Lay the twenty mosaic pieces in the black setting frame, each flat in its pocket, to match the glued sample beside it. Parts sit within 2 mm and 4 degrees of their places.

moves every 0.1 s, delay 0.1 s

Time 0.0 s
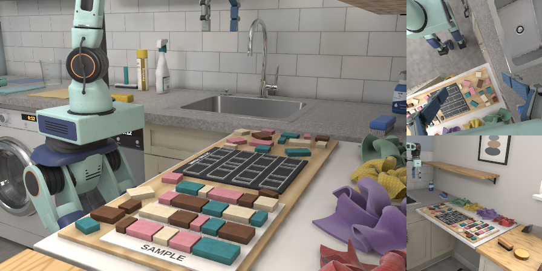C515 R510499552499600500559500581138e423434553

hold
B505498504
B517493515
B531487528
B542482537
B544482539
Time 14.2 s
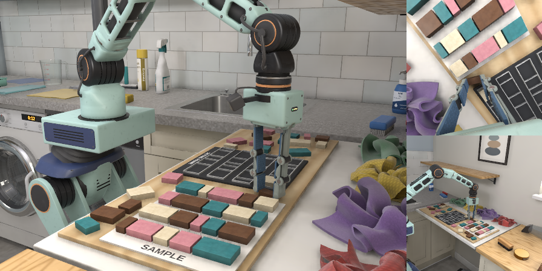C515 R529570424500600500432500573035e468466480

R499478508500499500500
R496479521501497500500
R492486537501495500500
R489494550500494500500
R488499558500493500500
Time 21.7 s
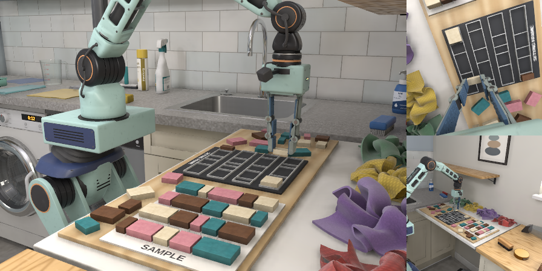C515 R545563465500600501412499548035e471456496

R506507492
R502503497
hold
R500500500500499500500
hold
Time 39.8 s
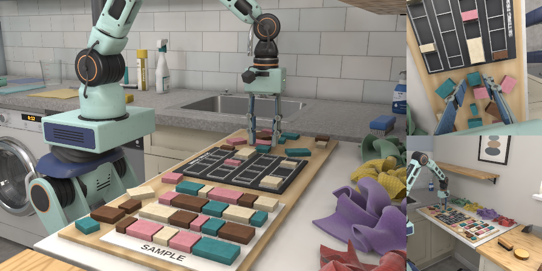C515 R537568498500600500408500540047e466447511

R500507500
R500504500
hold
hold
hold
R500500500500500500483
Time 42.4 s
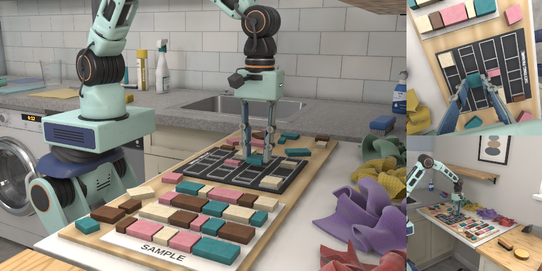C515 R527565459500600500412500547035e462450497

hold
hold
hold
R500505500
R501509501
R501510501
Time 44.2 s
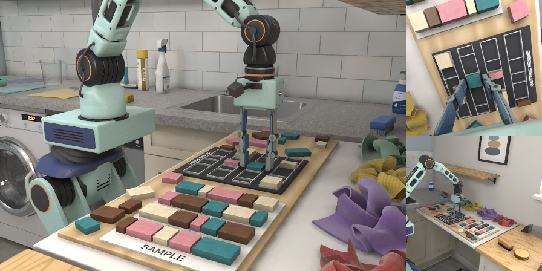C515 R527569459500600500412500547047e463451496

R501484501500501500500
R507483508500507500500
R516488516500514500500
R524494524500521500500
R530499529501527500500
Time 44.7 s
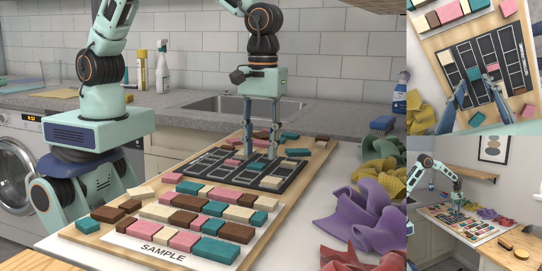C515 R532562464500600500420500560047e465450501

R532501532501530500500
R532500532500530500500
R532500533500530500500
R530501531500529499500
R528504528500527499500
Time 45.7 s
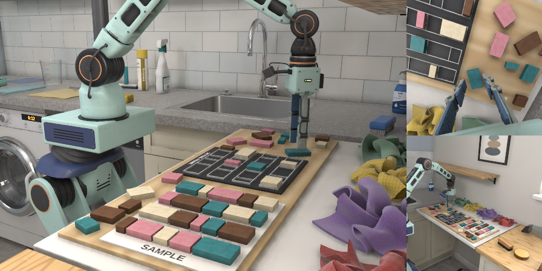C515 R558566491499600500494500600047e482458514

hold
hold
hold
R500504500
R500509501
R500510500
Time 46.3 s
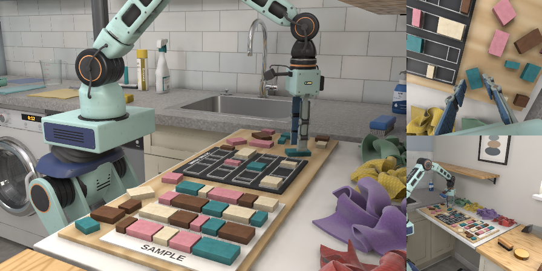C515 R558568491500600500494500600047e483459513

R500508500
R499504500
hold
hold
hold
R501500500500500499483
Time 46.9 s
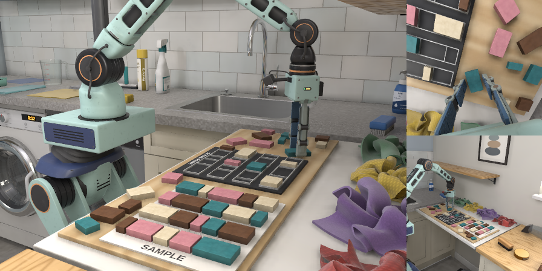C515 R558570491500600500494500600047e483459513

hold
hold
hold
hold
R500500500500500500493
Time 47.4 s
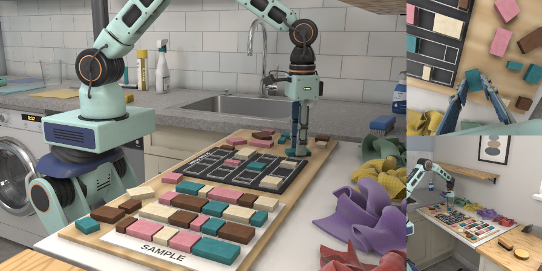C515 R558570491501600500494500600035e483459513

R500498500500500500504
R499489500
R498479499500499500500
R487478494500494500500
R474482487500489501500
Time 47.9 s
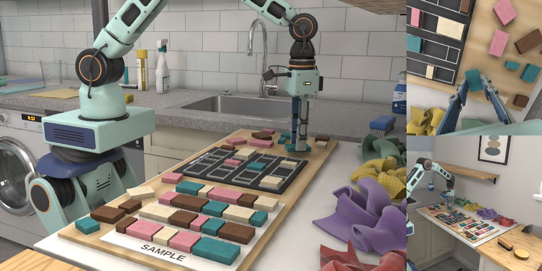C515 R556563490501600500490501599035e479455514

R459490480500483501500e473481496
R450497476501478501500
R446500475501476500500
R446500475500476501500
R446500475499475501500
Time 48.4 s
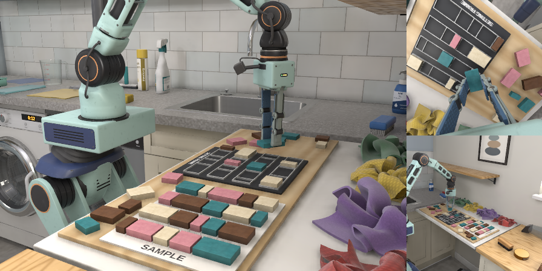C515 R533561479501600501456500590035e462445510

R446500474499475501500
R446500474500476501500
R447500475500477501500
R453503478500479501500
R461506482500482501500
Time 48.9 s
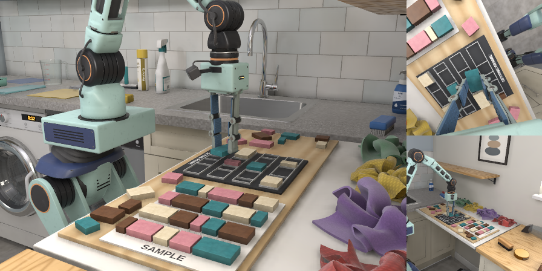C515 R501562463501600501419500559035e446439509

R474509488499488501500
R485509493499493501500
R494505497
hold
R500500500
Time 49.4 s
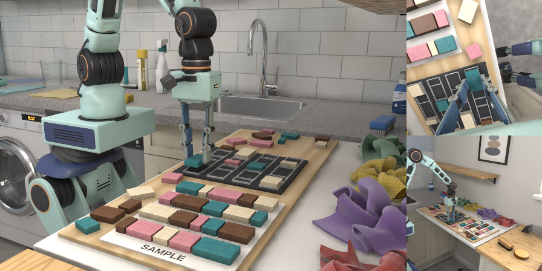C515 R494565460500600500412500548035e444439507

hold
hold
hold
R501504500501499500500
R501508500501498500500
R500510500
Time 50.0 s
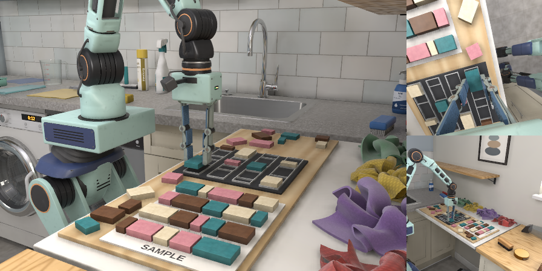C515 R494567460500600501412499547035e445440506

R500508500
R500504500
hold
hold
R500502500500500500512
hold
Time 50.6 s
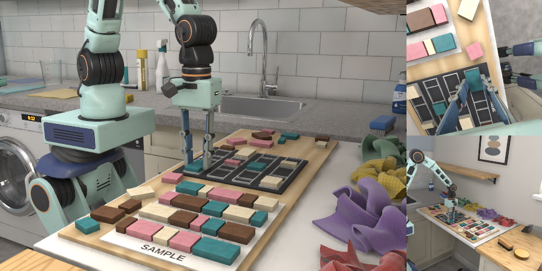C515 R494569460500600501411500546035e446441505

hold
hold
hold
hold
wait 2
R500491500
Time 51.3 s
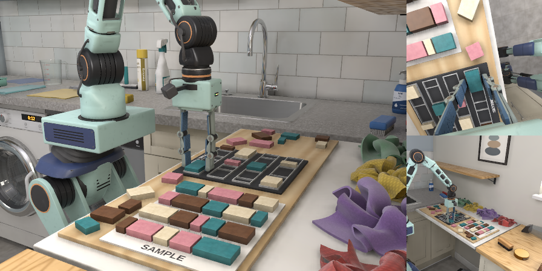C515 R494569460500600501411499546047e446441505

R498483498
R490483490500497500500
R481489480500494501500
R474497473499492500500
R472505472499492500500
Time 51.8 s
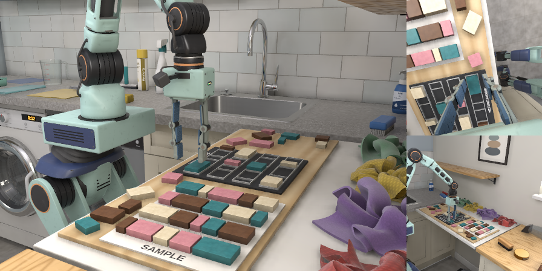C515 R486563452500600501408500539047e441439506

R479509480500494500500
R488509488500496500500
R495506495
hold
hold
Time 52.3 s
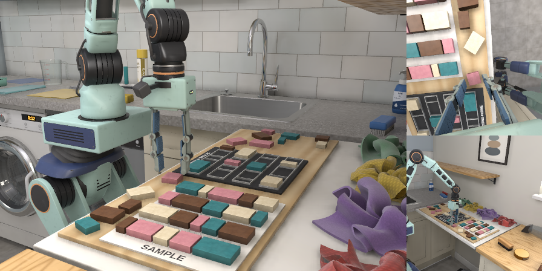C515 R480566446500600501406500533047e441441501

hold
hold
R500505500
R500509500
R500510500
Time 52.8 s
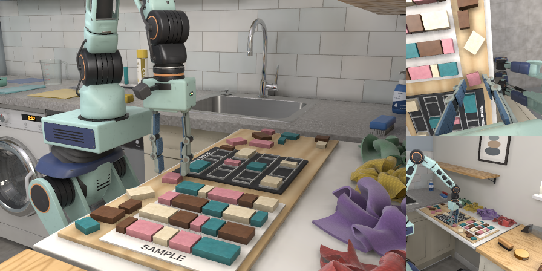C515 R480568446500600501406500533047e441441501

R500508500
hold
R500501500
hold
hold
R500500500499500500483
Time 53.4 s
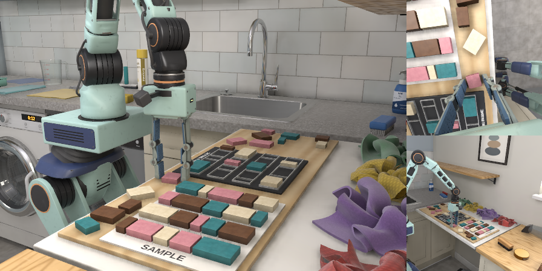C515 R480570446500600501406500533047e442442499

hold
hold
hold
hold
hold
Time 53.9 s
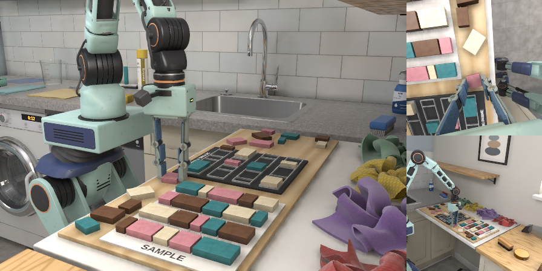C515 R480570446500600500406500533035e442441500

R500494500500500500493
R500483500500500500504
R505478506500501500500
R513480516501503501500
R523488528501505501500
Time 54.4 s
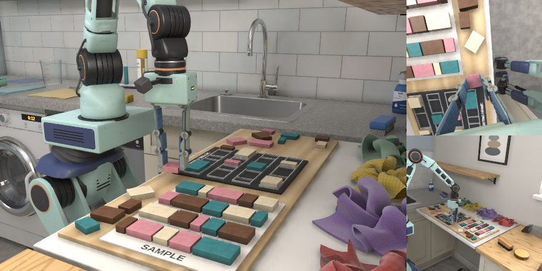C515 R484562451500600500407500537035e440439505

R531495539500507500500
R533501542500507500500
R530505537500506500500
R523509529501505499500
R514510518501504499500
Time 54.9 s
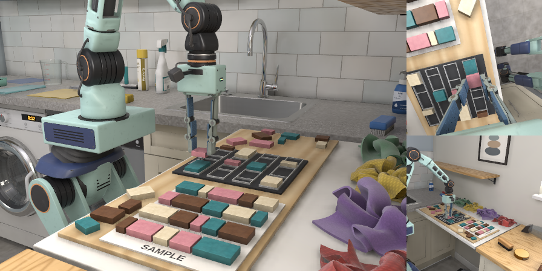C515 R499564470500600499412500547035e444438511

R507507509
hold
hold
R500500500
hold
hold
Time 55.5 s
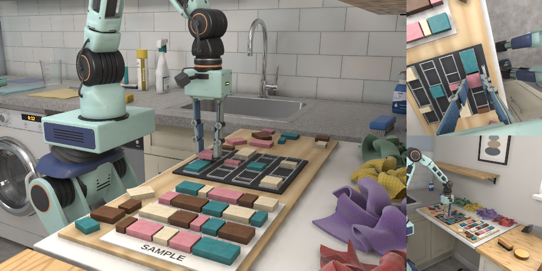C515 R500565471500600500412500548035e445439511

hold
R500504500500499501500
R500508500
R500509499
R499508500
hold
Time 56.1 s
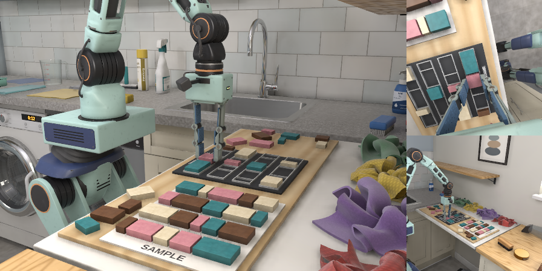C515 R500568471499600500412499547035e447440509

R500501500
hold
hold
R500501500500499500510
hold
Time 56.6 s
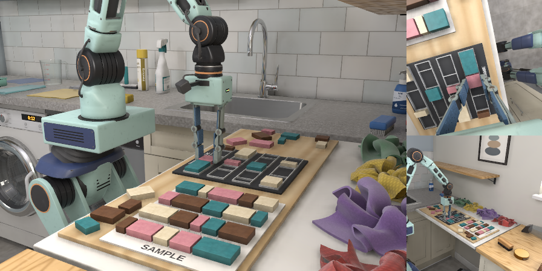C515 R500569471499600500412499547035e447440509

hold
hold
hold
hold
R500491500
R502483501500502500500
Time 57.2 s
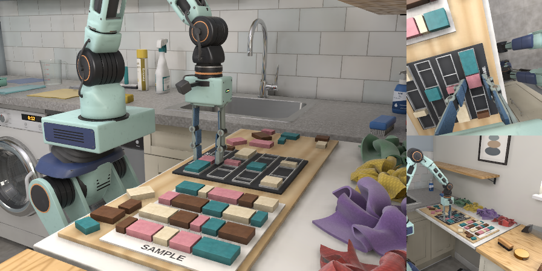C515 R500569471499600500411499546045e446439510

R511483509500509500500
R522489519500517500500
R534494529500525500500
R541498537501532500500
R545500540501536500500
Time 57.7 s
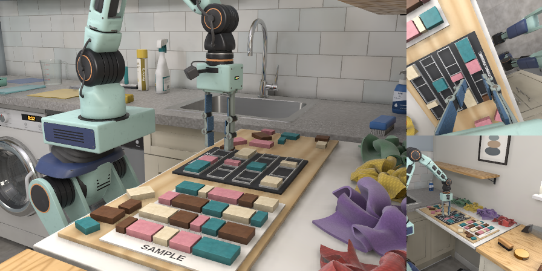C515 R511562481499600500429499571045e450439514

R546500539500537499500
R546500540500536499500
R546500540501536499500
R545500539501536499500
R543501538500535499500
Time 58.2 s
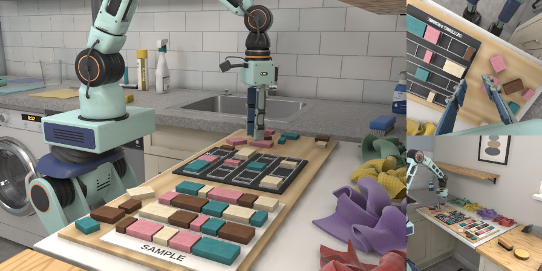C515 R536562503499600500490500599045e466445520

R539503535500532499500
R532507528500525499500
R522509518500517499500
R512509510500510499500
R505505504
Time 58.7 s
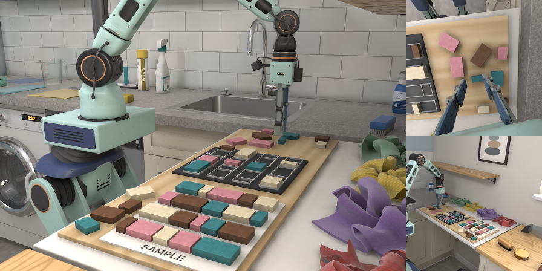C515 R553565518499600500536501593045e478452526

R502501501501501499500
hold
hold
hold
R500505500
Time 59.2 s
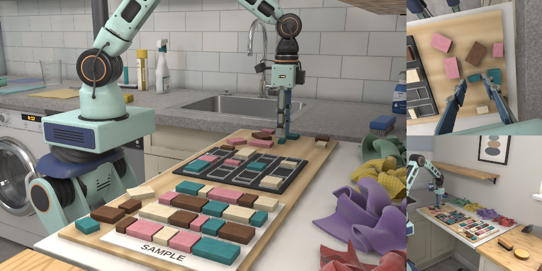C515 R554566519500600500539500592045e478452526

R500510500
R499510500
R499508500
hold
R500502500
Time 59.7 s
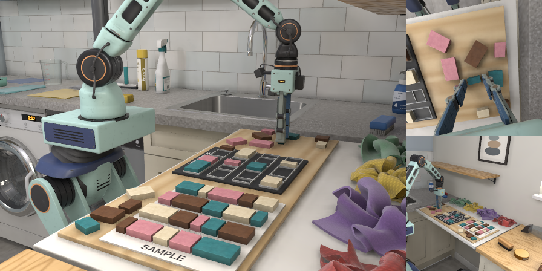C515 R554570519500600500538500592045e479453526

hold
R500500500
R500500500500501500485
hold
hold
hold
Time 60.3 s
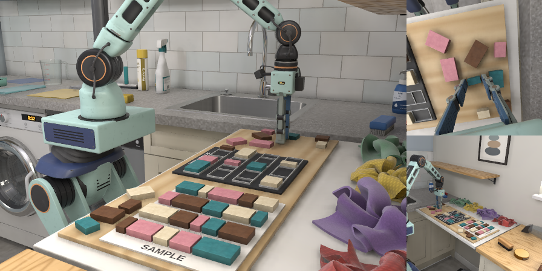C515 R554570518500600500539500592035e479453526

hold
hold
R500498500500500500493
R500489500500500500504
R499479498500501500500
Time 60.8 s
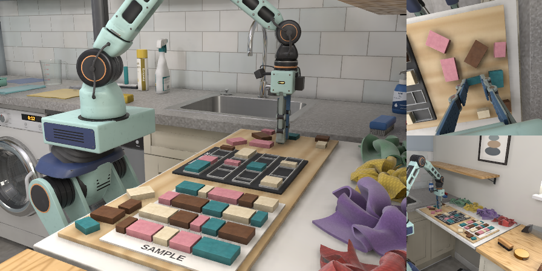C515 R554568518500600500539500592035e479453526

R494478487500507500500
R488483474500516500500
R481491459500525500500
R476497449500531500500
R474500445500534500500
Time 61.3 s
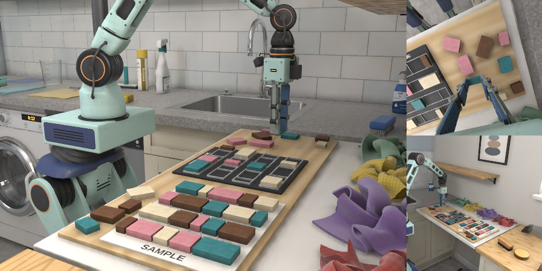C515 R546561502500600500568499573035e472448523

R474500444500534501500
R474500445500534501500
R474500445499534500500
R474500445499534500500
R475500446500533500500
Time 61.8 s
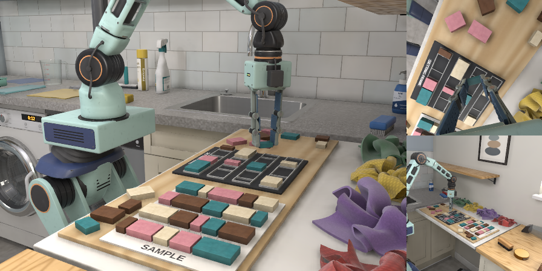C515 R532561472500600500599500516035e469448515

R475500445500533500500e504506487
R475501447499533500500
R477503452499530500500
R481507460499524501500
R488509473499516500500
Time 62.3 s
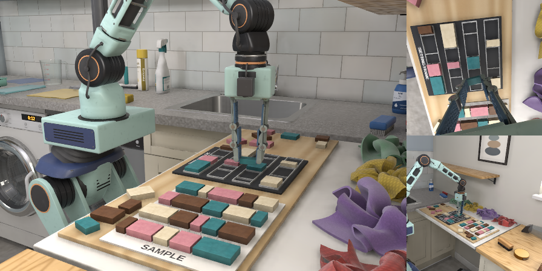C515 R519563443500600500590500457035e472452507

R493509485499509500500
R497505494499504500500
hold
R500500500500500500500
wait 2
R500504500
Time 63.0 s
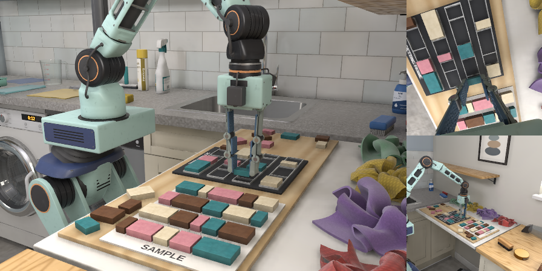C515 R518565441500600500588500452035e473454505

R500508500
R500509500
R499508500
hold
R500501500
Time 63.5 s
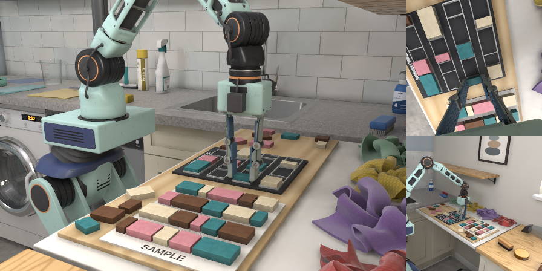C515 R517569441500600500588500452035e474455504

hold
hold
R500500500501500500512
hold
hold
hold
